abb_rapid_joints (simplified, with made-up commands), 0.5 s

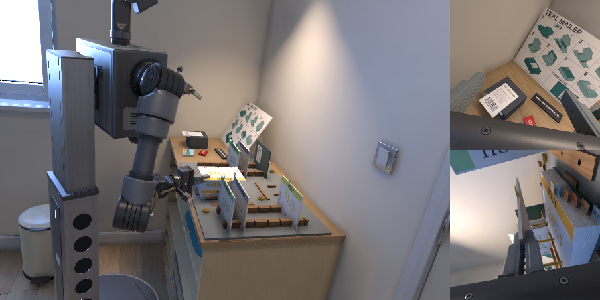R joints -21 17 -59 115 64 9 -95, 346 -163 95, 100 -8 0, 0 0 -100, 4. L joints 26 -3 19 131 -31 -95 21, 584 342 320, 85 20 -49, 24 -97 2, 110. Torso joints 803. Base. Camera -417 -1123 652, 62 71 -33, 77 -62 12
T_ROB_R: MoveAbsJ [-21.4,16.8,-58.8,115.3,64.1,8.8,-94.5], v10, fine, tool0;
T_ROB_R: g_MoveTo 3.8;
T_ROB_L: MoveAbsJ [26.1,-3.0,18.9,131.2,-31.1,-95.3,21.4], v10, fine, tool0;
T_ROB_L: g_MoveTo 110.0;
Set_torso [803.1];
Set_base [0.0,0.0,0.0];

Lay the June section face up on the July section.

T_ROB_R: MoveAbsJ [-21.2,16.8,-58.4,112.4,63.7,8.8,-94.5], v40, fine, tool0;
T_ROB_R: g_MoveTo 0.0;
T_ROB_L: MoveAbsJ [26.1,-3.0,19.0,131.2,-31.1,-95.3,21.4], v10, fine, tool0;
Set_base [0.1,0.0,0.0];
